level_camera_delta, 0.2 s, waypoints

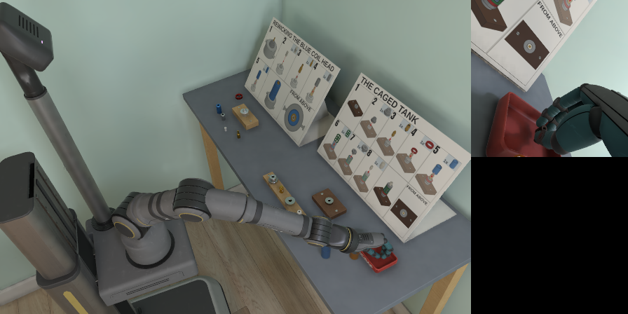R 281 1008 593, 39 92 -6, 92 -39 3, 2, tips 12 32 104, 20 47 105, 5 45 104. Base. Camera 1852, -7 71 70, 99 10 0

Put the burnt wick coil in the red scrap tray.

R500502500500500500503t500499500i500501500m500503500 B500500500
